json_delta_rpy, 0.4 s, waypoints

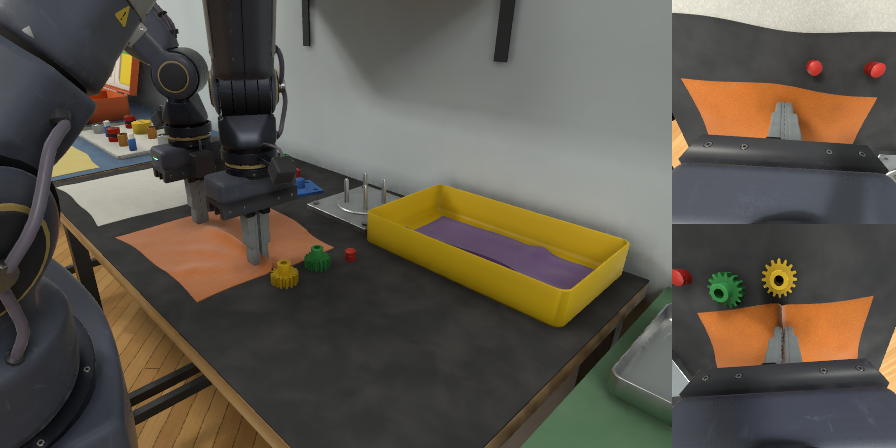R 398 -20 833, 0 0 -100, -100 9 0, 3. L 414 158 833, 0 0 -100, 100 -9 0, 0. Base. Camera 60 -515 1144, 64 65 -41, 71 -71 -1

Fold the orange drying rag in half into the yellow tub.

{"right": {"position": {"x": -0.5, "y": -1.0, "z": -2.1}, "rotation": {"roll": -0.1, "pitch": -0.5, "yaw": 0.0}, "grip": 0.04}, "left": {"position": {"x": 0.0, "y": 0.0, "z": 10.0}, "rotation": {"roll": -0.2, "pitch": 0.4, "yaw": 0.4}, "grip": 0.04}, "base": {"forward": 0.6, "left": -0.8, "turn_left": 0.0}}
